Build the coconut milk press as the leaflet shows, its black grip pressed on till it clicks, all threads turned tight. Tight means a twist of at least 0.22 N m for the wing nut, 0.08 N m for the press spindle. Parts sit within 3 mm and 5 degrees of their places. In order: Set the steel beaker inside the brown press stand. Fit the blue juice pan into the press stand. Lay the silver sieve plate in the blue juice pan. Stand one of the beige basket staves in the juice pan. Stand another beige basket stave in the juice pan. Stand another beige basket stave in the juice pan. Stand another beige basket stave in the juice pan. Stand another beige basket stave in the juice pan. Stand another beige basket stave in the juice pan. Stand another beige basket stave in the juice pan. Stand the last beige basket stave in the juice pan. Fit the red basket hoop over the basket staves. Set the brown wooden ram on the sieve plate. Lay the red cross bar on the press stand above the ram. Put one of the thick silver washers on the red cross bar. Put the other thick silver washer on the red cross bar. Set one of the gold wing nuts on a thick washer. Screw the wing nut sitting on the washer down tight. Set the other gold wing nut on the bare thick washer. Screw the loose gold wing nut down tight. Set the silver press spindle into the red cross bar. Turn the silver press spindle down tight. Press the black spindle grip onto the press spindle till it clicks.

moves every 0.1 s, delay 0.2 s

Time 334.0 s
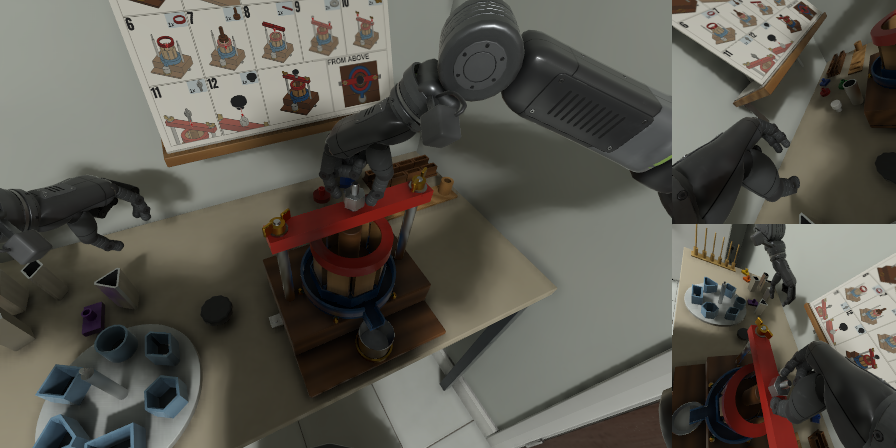C547 R508578330501600500402501520020t514522624i515571625m507543571r491540563l479540557e602553306 L418601334510597524464526410045t515483625i523423626m506424625r490459566l479461560e366554233 E487543

R500499499500445501500t501503500i500498500r500500502l500499502
R500500499500455501500t501505500i500496500
R501499499500468500500
R501499498501482500500t501500500i500496500
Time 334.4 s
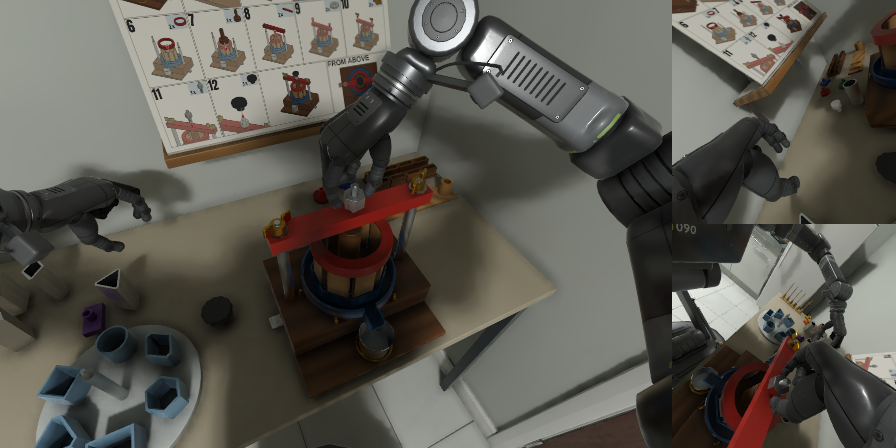C547 R508578331500600499415500448019t515523624i515571625m506543574r491540565l479539559e592557313 L418602334510597524464526410045t515483625i523423626m506424625r490459566l479461560e366554233 E487543

Rt500499500i500498500
R501499499t500504499i501496499
Rt500507499i501495499m500500498r500500497l501501498
Rm500500497
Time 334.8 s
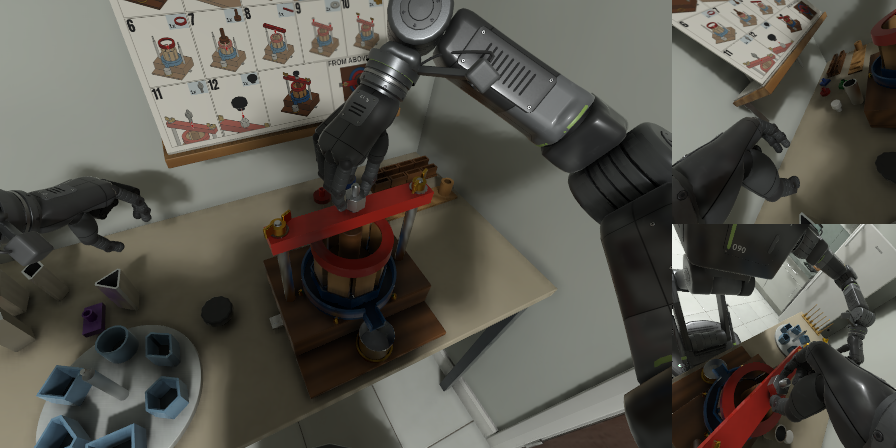C547 R508578330500600500428500430017t515524625i515568625m506543574r491540566l479539559e585558316 L418602334510597524464526410045t515483625i523423626m506424625r490459566l479461560e366554233 E487543

Rl501500497
Ri500494499m500500497r500500497l500500498
R501499499500503500500t500506499m500500497l500500498
R501499499500508500500i500493499m500500497r499500497l500500498e508497497
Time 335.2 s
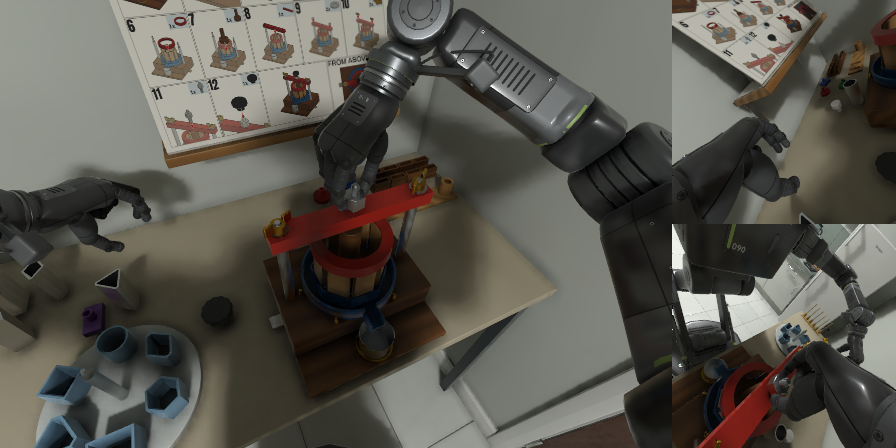C547 R508578330500600500428500430014t515526624i516568625m506543571r491540563l479539557e585558316 L418602334510597524464526410045t515483625i523423626m506424625r490459566l479461560e366554233 E487543

R501499499500522500500t501507499m500500497r499501498l500500498
R501499499500537500500t501506499i501495499m500501498l500501498
R502499499500550500500
R502500499500554500500e535491480
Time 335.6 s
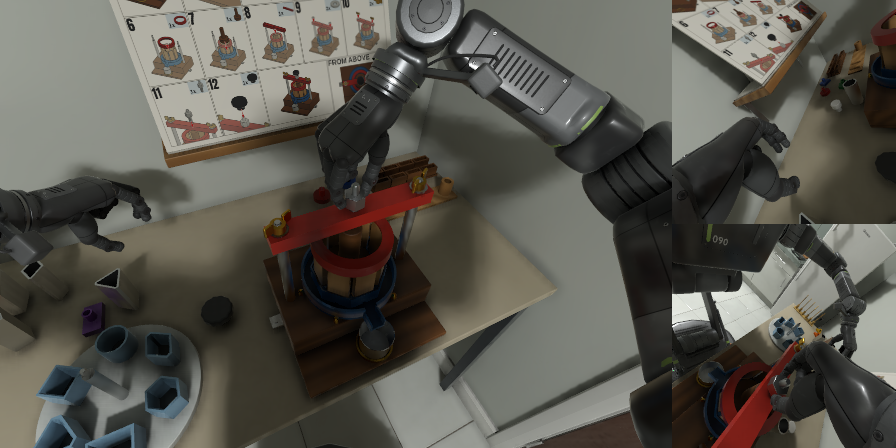C547 R508578330501600500416500446014t515526625i515567625m506543567r490540560l479540554e588557314 L418602334510597524464526410045t515483625i523423626m506424625r490459566l479461560e366554232 E487543

R501499499500556500500t502507498i501494498r500501499
R500499498501555500500t502509498i501492498m500501499l500501499
R500500498501554501500t503510498i501490498m500501498r500501498l500501498
R500499498501554501500t503512497i501489497m500501497r500501498
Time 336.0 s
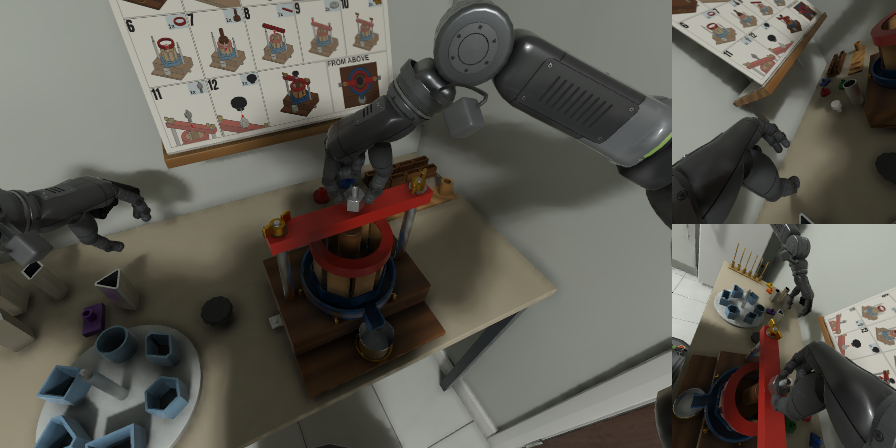C547 R508579331501600499401501515015t514526624i516567625m506544566r490541559l478541553e601554307 L418601334510597524464526410045t515483625i523423626m506424625r490459566l479461560e366554233 E487543

R499499498500555500500t503513497r500501498
R498499498500555500500t503511498i501490498e475481515
R498499499501547500500t502504499i501496499m500500501
R498499499501536500500t501500500i501500500r500499501
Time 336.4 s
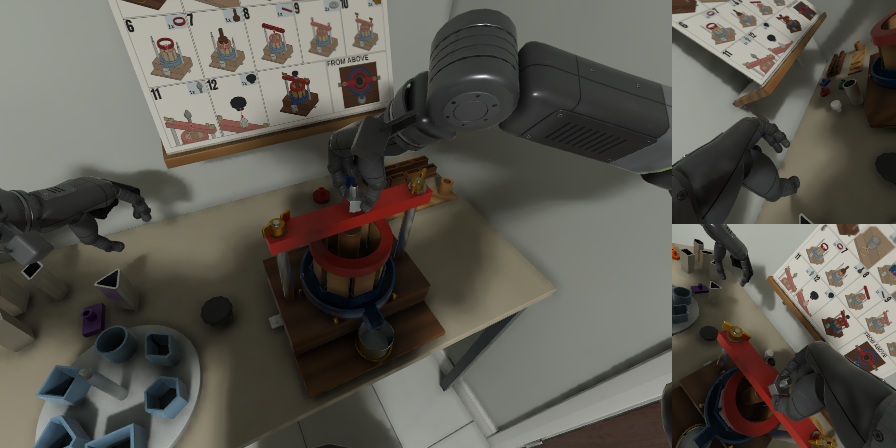C547 R508579331500600499437501578015t514526624i515567625m506545563r490543557l478542552e602549307 L417602334510597524464526410045t515483625i523423626m506424625r490459566l479461560e366554233 E487543

Rt501499500i501502500
R500499499500504499500t501499500i500503500
R501499500500484499500t501498500i500504500
R502499500500466499500t501498500
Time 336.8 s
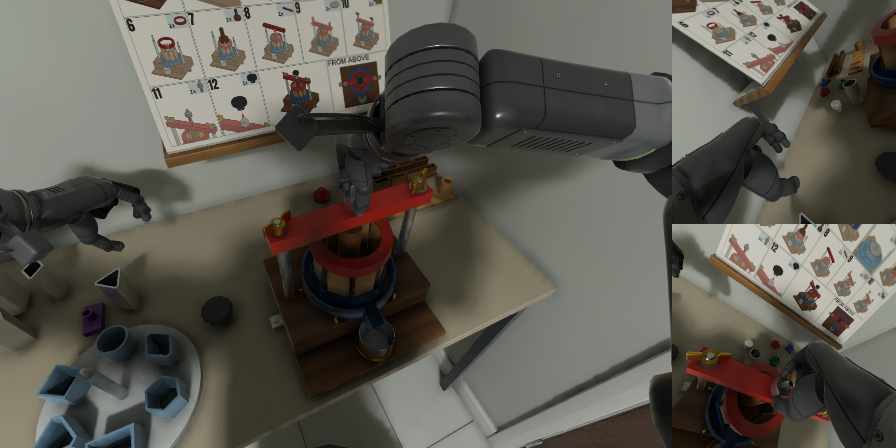C547 R508579330499600500473500596017t513524624i516567625m506545564r490542557l478542552e593544311 L418602334510597524464526410045t515483625i523423626m506424625r490459566l479461560e366554233 E487543

R502499500500453500500
R502499499500448500500t500499500m500499501r500500501l500500501e525512485
R501499499500446501500i500501500m500499505r500498503l500499504
R501499499500445501500t501500500m500500506r500499506l500499503
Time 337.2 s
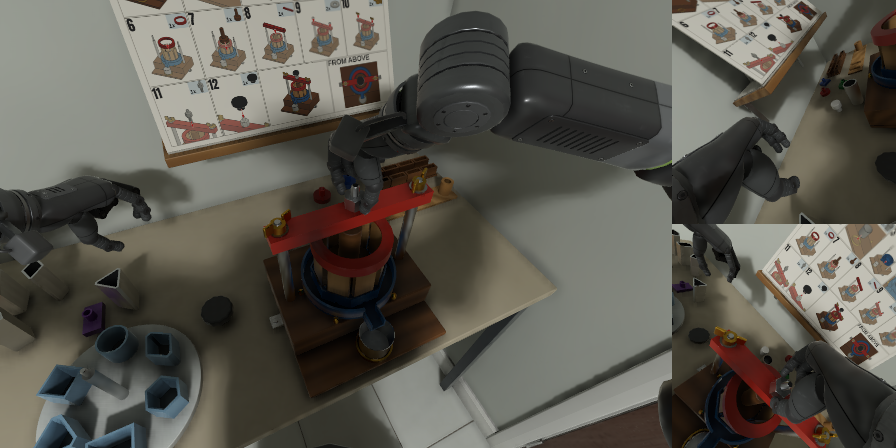C547 R508579331501600500433501574021t514522624i516571625m506545565r490542557l478542552e600548308 L418601334510597524464526410045t515483625i523423626m506424625r490459566l479461560e366554233 E487543

R500499500500445501500t501500500m500499505
R500499500500444500500m500500504l500500502
R500499500500443500500i499500500m500499503r500500502
R500499499500443500500t500501500i499501500m500500503r500500503l501499504
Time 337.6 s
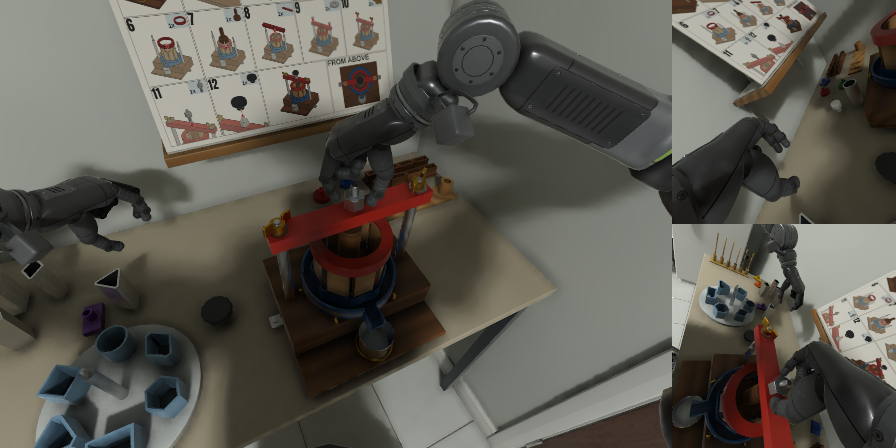C547 R508579331500600500400501509021t515522624i516572625m506544571r490540563l478541555e602553306 L418601334510597524464526410045t515483625i523423626m506424625r490459566l479461560e366554233 E487543

R500499498500449501500t500505500i499496500
R500499498500461501500i500496500e471500514
R501499499500478500500t500505500
R502499499501494500500t500499500i500495500
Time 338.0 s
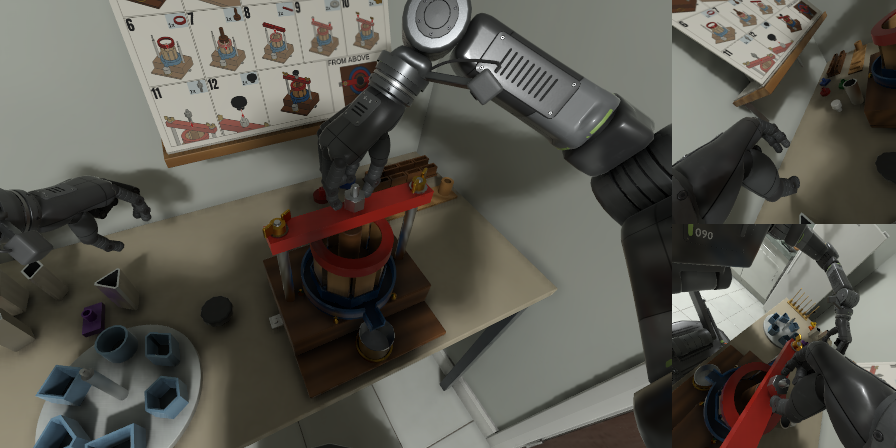C547 R508578330500600499419500442018t515524624i515571625m506543574r490540566l479540559e590557313 L418602334510597524464526410045t515483625i523423626m506424625r490459566l479461560e366554233 E487543

R502499499501513500500t500499500
R501500499500531500500t500502500i500499500
R502500500500546499500t501508499i501496499m500500499r500500499
R502500499500553500500t501513497i501491497m500500497r500500497l500500497
